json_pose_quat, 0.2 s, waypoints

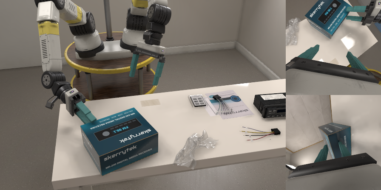R 804 -138 88, 76 54 -36, -35 -13 -93, 43. L 668 87 182, 28 -31 -91, -74 -68 0, 110. Camera 1709 -83 781, -83 13 -54, 17 98 -2
{"right": {"position": [0.804, -0.138, 0.088], "rotation": [0.515, -0.713, 0.414, -0.234], "gripper": 0.043}, "left": {"position": [0.668, 0.087, 0.182], "rotation": [0.087, 0.894, -0.393, 0.195], "gripper": 0.110}}

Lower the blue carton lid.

{"right": {"position": [0.802, -0.139, 0.087]}}
